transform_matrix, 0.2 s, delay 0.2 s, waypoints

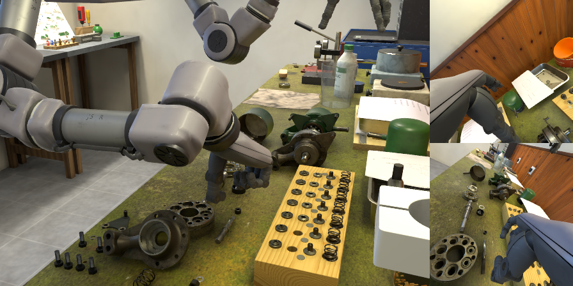R 418 -295 74, -8 2 -100, 43 90 -1, 22, tips 15 21 108, 23 72 109, 5 44 74, -11 40 65, -27 38 59. L 550 72 321, 0 0 -100, -100 0 0, 96, tips 15 12 123, 26 -105 124, 5 -106 125, -16 -106 122, -40 -102 103. Base. Camera 620 -889 405, -34 87 -35, 93 37 0
right matrix: -0.898 0.433 -0.076 0.418 0.432 0.901 0.023 -0.295 0.079 -0.012 -0.997 0.074; gripper: 0.022; thumb: 0.015 0.021 0.108; index: 0.023 0.072 0.109; middle: 0.005 0.044 0.074; ring: -0.011 0.040 0.065; little: -0.027 0.038 0.059
left matrix: 0.001 -1.000 0.000 0.550 -1.000 -0.001 0.000 0.072 0.000 0.000 -1.000 0.321; gripper: 0.096; thumb: 0.015 0.012 0.123; index: 0.026 -0.105 0.124; middle: 0.005 -0.106 0.125; ring: -0.016 -0.106 0.122; little: -0.040 -0.102 0.103
base: 0.000 0.000 0.000

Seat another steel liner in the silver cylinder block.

right matrix: -0.966 0.257 -0.022 0.504 0.257 0.966 0.004 -0.293 0.023 -0.002 -1.000 0.074; thumb: 0.015 0.020 0.108; ring: -0.011 0.040 0.066; little: -0.027 0.037 0.060
left matrix: 0.000 -1.000 -0.001 0.549 -1.000 0.000 -0.001 0.072 0.001 0.001 -1.000 0.322
